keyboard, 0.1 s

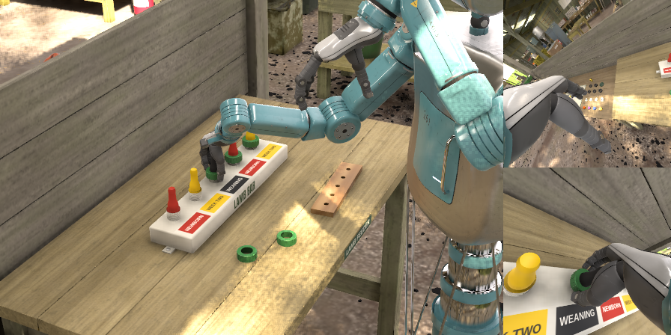R -119 1015 1819, 0 100 0, -45 0 89, 51, tips 15 14 124, 24 80 125, 6 80 126. L 127 557 1248, 0 100 0, 97 0 24, 96, tips 15 12 123, 21 -106 124, 4 -106 125. Base. Camera 1087, -1 48 87, 100 2 0

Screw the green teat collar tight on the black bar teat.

R> q12
